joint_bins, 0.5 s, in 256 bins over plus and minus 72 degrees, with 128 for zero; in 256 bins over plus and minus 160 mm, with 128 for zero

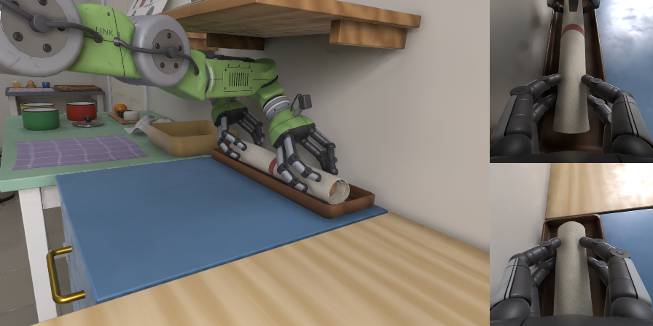R joints -18 54 18 17 91 125 -22, 674 -194 844, 3 -73 -69, -99 9 -13, 26, tips 19 -22 146, 18 20 146, -18 30 147, -18 -29 147. L joints 4 50 27 12 82 -109 22, 696 55 844, 3 -73 -68, -99 8 -14, 28, tips 18 22 146, 18 -23 146, -18 -29 147, -18 29 147. Torso joints 590. Base. Camera 175 -601 1049, 59 76 -28, 79 -61 4

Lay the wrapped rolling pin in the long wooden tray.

128 132 126 123 130 126 131 58 128 127 128 128 130 128 128 128 129 128 127 129 128 131 122 132 129 126 131 57 128 128 128 128 128 128 128 128 128 128 128 128 127 128 128 128
